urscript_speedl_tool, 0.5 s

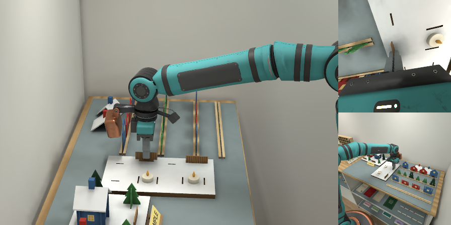R -53 844 1459, 0 100 0, -4 0 -100, 2. Base. Camera 893, 1 44 90, 100 -2 0

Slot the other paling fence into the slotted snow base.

speedl(in_tool([0.000, 0.000, 0.012, 0.00, 0.00, 0.00]), a=5)
rq_move(255)
set_base([0.000, 0.000, 0.000])
